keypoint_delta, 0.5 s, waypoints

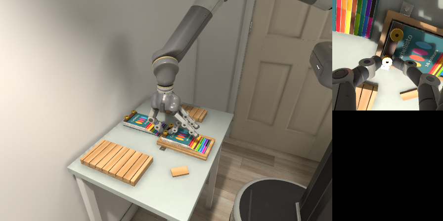R -5 531 706, 0 100 0, 98 0 -21, 18, tips 0 -22 176, 30 122 160, 0 19 178, -30 124 157. Base. Camera 599, 0 53 85, 100 1 0

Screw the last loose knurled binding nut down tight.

R500500500526500509475500492t500508497i500492506m500487495r500492507 B500500500
